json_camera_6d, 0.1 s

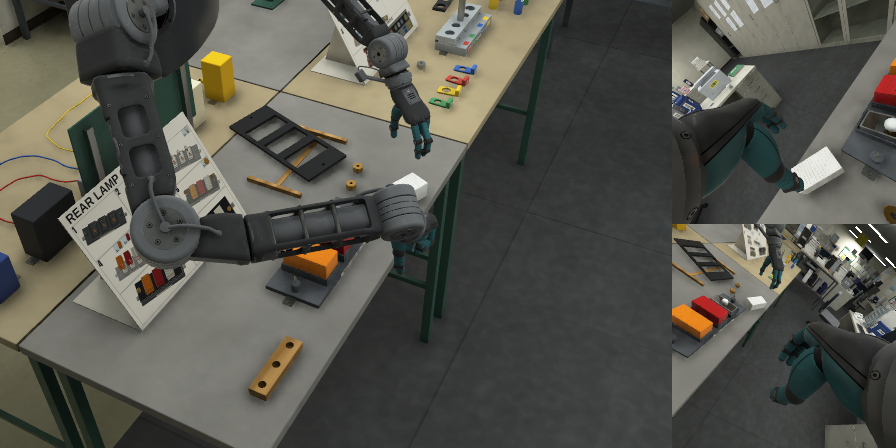R 130 60 1410, 0 74 67, 45 -60 66, 44, tips 15 17 124, 24 75 125, 6 77 125, -10 40 66. L 171 -195 1859, 0 74 67, -60 -54 60, 83, tips 15 2 124, 24 -96 125, 6 -95 125, -10 -40 66. Base. Camera 1280, 0 -74 -67
{"right": {"position": [0.130, 0.060, 1.410], "rotation": [-0.893, -0.301, 0.335, 0.451, -0.600, 0.661], "gripper": 0.044, "thumb": [0.015, 0.017, 0.124], "index": [0.024, 0.075, 0.125], "middle": [0.006, 0.077, 0.125], "ring": [-0.010, 0.040, 0.066]}, "left": {"position": [0.171, -0.195, 1.859], "rotation": [-0.802, 0.399, -0.444, -0.597, -0.536, 0.598], "gripper": 0.083, "thumb": [0.015, 0.002, 0.124], "index": [0.024, -0.096, 0.125], "middle": [0.006, -0.095, 0.125], "ring": [-0.010, -0.040, 0.066]}, "base": [0.000, 0.000, 0.000]}

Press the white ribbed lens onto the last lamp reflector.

{"right": {"position": [0.130, 0.060, 1.410], "rotation": [-0.893, -0.301, 0.335, 0.450, -0.600, 0.661], "gripper": 0.044, "thumb": [0.015, 0.016, 0.124], "index": [0.024, 0.075, 0.125], "middle": [0.006, 0.077, 0.125], "ring": [-0.010, 0.040, 0.066]}, "left": {"position": [0.171, -0.155, 1.894], "rotation": [-0.787, 0.418, -0.455, -0.617, -0.521, 0.589], "gripper": 0.083, "thumb": [0.015, 0.002, 0.124], "index": [0.024, -0.096, 0.125], "middle": [0.006, -0.096, 0.125], "ring": [-0.010, -0.040, 0.066]}, "base": [0.000, 0.000, 0.000]}
